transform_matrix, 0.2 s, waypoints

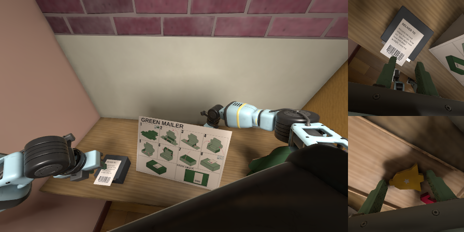R 523 -389 17, 6 3 -100, 46 -89 0, 73. L 393 193 187, 28 -7 -96, 0 -100 7, 36. Base. Camera 115 -25 633, 71 -23 -67, -30 -95 0
right matrix: 0.888 0.456 0.061 0.523 0.455 -0.890 0.032 -0.389 0.068 -0.001 -0.998 0.017; gripper: 0.073
left matrix: 0.960 -0.001 0.280 0.393 0.020 -0.997 -0.071 0.193 0.279 0.074 -0.957 0.187; gripper: 0.036
base: 0.000 0.000 0.000

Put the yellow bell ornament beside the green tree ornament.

right matrix: 0.888 0.456 0.061 0.523 0.455 -0.890 0.032 -0.389 0.069 -0.001 -0.998 0.016; gripper: 0.071
left matrix: 0.960 -0.001 0.280 0.393 0.020 -0.997 -0.071 0.193 0.279 0.074 -0.957 0.188
